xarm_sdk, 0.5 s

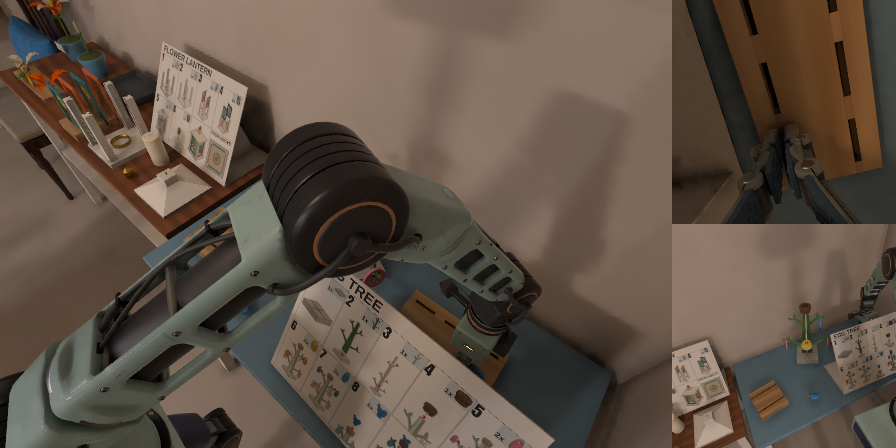R 552 -217 57, 1 -5 -100, 100 10 0, 5. Base. Camera 189 -236 780, 45 47 -76, 73 -68 1
arm.set_servo_cartesian([551.8, -217.1, 56.8, 180.0, 3.0, 95.6])
arm.set_gripper_position(31)
base.move(0.0, 0.0, 0.0)

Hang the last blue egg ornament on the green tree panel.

arm.set_servo_cartesian([555.8, -206.1, 130.6, 180.0, 3.0, 95.6])
arm.set_gripper_position(0)
base.move(0.0, -0.2, 0.0)
